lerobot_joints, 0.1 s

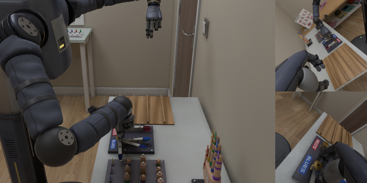R joints 38 44 -77 115 65 -50 -31, 329 -55 45, 0 0 -100, -5 100 0, 15, tips 13 30 123, 24 65 126, 5 55 122, -10 42 56, -22 42 51. L joints 71 80 -60 93 123 -92 -74, 428 401 334, 0 0 -100, 0 100 0, 30, tips 15 -24 124, 24 -69 125, 7 -69 125, -10 -40 66, -21 -39 60. Torso joints 771. Camera 450 -951 699, -5 89 -45, 100 6 0
{"right_j1.pos": 38.3, "right_j2.pos": 44.0, "right_j3.pos": -77.3, "right_j4.pos": 115.2, "right_j5.pos": 64.8, "right_j6.pos": -50.1, "right_j7.pos": -30.5, "right_grip.pos": 16, "right_thumb_x.pos": 13.3, "right_thumb_y.pos": 30.0, "right_thumb_z.pos": 123.0, "right_index_x.pos": 24.5, "right_index_y.pos": 64.6, "right_index_z.pos": 125.8, "right_middle_x.pos": 5.1, "right_middle_y.pos": 55.4, "right_middle_z.pos": 122.1, "right_ring_x.pos": -9.9, "right_ring_y.pos": 42.3, "right_ring_z.pos": 55.9, "right_little_x.pos": -21.7, "right_little_y.pos": 41.5, "right_little_z.pos": 50.5, "left_j1.pos": 70.8, "left_j2.pos": 80.5, "left_j3.pos": -60.0, "left_j4.pos": 93.4, "left_j5.pos": 123.4, "left_j6.pos": -91.9, "left_j7.pos": -73.7, "left_grip.pos": 31, "left_thumb_x.pos": 15.1, "left_thumb_y.pos": -24.3, "left_thumb_z.pos": 124.4, "left_index_x.pos": 23.9, "left_index_y.pos": -69.1, "left_index_z.pos": 125.4, "left_middle_x.pos": 6.7, "left_middle_y.pos": -69.3, "left_middle_z.pos": 125.3, "left_ring_x.pos": -9.9, "left_ring_y.pos": -40.5, "left_ring_z.pos": 65.8, "left_little_x.pos": -21.4, "left_little_y.pos": -38.6, "left_little_z.pos": 59.8, "t1.pos": 770.5}

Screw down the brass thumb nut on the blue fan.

{"right_j1.pos": 38.2, "right_j2.pos": 44.0, "right_j3.pos": -77.3, "right_j4.pos": 115.2, "right_j5.pos": 64.7, "right_j6.pos": -50.0, "right_j7.pos": -30.5, "right_grip.pos": 25, "right_thumb_x.pos": 13.8, "right_thumb_y.pos": 24.5, "right_thumb_z.pos": 123.5, "right_index_x.pos": 23.5, "right_index_y.pos": 69.1, "right_index_z.pos": 125.8, "right_middle_x.pos": 5.6, "right_middle_y.pos": 64.0, "right_middle_z.pos": 123.6, "right_ring_x.pos": -10.0, "right_ring_y.pos": 41.7, "right_ring_z.pos": 57.8, "right_little_x.pos": -21.2, "right_little_y.pos": 41.3, "right_little_z.pos": 50.7, "left_j1.pos": 70.8, "left_j2.pos": 80.5, "left_j3.pos": -60.0, "left_j4.pos": 93.4, "left_j5.pos": 123.4, "left_j6.pos": -91.9, "left_j7.pos": -73.7, "left_grip.pos": 31, "left_thumb_x.pos": 15.3, "left_thumb_y.pos": -24.4, "left_thumb_z.pos": 124.4, "left_index_x.pos": 23.9, "left_index_y.pos": -69.0, "left_index_z.pos": 125.4, "left_middle_x.pos": 6.7, "left_middle_y.pos": -69.4, "left_middle_z.pos": 125.3, "left_ring_x.pos": -10.0, "left_ring_y.pos": -40.5, "left_ring_z.pos": 65.5, "left_little_x.pos": -21.1, "left_little_y.pos": -38.6, "left_little_z.pos": 59.9, "t1.pos": 770.5}
